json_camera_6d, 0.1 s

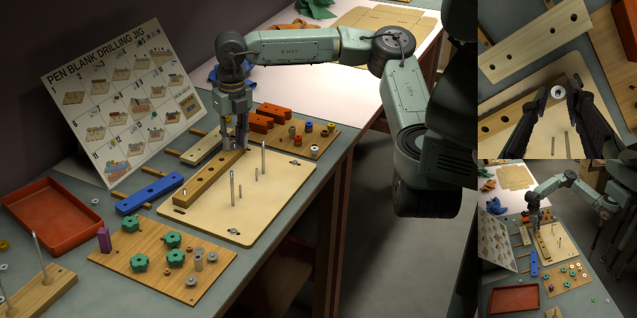R -12 -44 1438, 3 83 55, 87 -29 39, 30. Base. Camera 1668, -3 -83 -56
{"arm": {"position": [-0.012, -0.044, 1.438], "rotation": [-0.487, -0.472, 0.735, 0.873, -0.293, 0.391], "gripper": 0.030}, "base": [0.000, 0.000, 0.000]}

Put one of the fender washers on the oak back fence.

{"arm": {"position": [-0.012, -0.044, 1.438], "rotation": [-0.487, -0.471, 0.735, 0.873, -0.292, 0.391], "gripper": 0.035}, "base": [0.000, 0.000, 0.000]}
